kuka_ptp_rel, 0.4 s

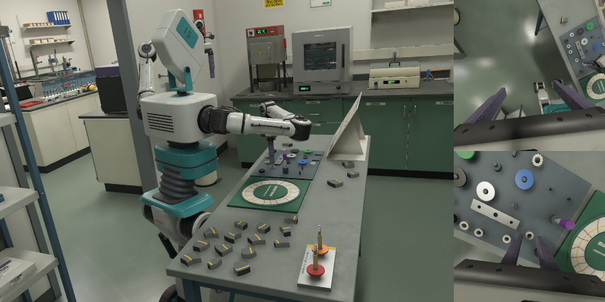R joints 71 48 -73 115 -101 97 115, 409 -202 879, 0 0 -100, -78 -62 0, 38. L joints 157 24 -137 66 -35 108 -155, 438 243 1277, 0 0 -100, 0 -100 0, 128. Torso joints 345. Base. Camera -937 -1218 1519, 68 66 -32, 67 -73 -10

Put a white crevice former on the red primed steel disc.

R: PTP_REL {A1 -3.08, A2 0.20, A3 -1.54, A4 -0.67, A5 -3.42, A6 -3.33, A7 -0.81}
